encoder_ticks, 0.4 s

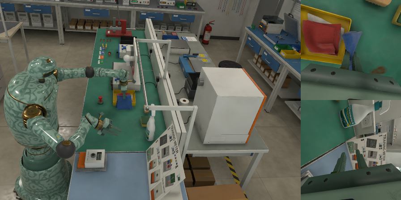R joints 99 53 -98 130 48 -90 27, 576 -200 970, 87 0 -50, 50 -2 87, 30. L joints 87 35 -63 66 113 -120 67, 637 284 907, 6 -6 -100, -1 -100 6, 9. Torso joints 247. Base. Camera 533 -1404 2107, 15 80 -58, 99 -12 9
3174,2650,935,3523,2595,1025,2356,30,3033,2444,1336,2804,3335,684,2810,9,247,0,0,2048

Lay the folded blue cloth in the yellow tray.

3174,2650,935,3523,2595,1025,2356,30,3038,2465,1353,2776,3342,679,2763,5,247,0,0,2048
